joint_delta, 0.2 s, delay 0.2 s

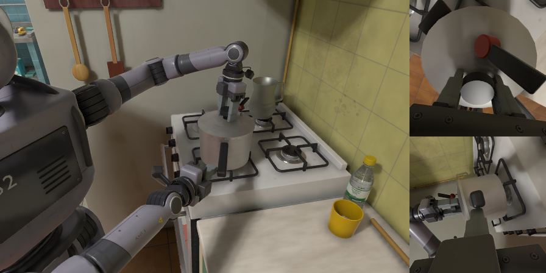R joints 73 -17 -97 68 54 -5 113, 366 340 227, 8 98 -20, -2 -20 -98, 0. L joints 114 92 -96 86 94 -112 -125, 316 572 278, -7 -10 -99, 85 -52 0, 47. Torso joints 432. Camera 611 -207 708, -37 76 -53, 90 44 1

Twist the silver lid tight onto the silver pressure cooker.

R509489489480511508505500 L352503593493513522459490
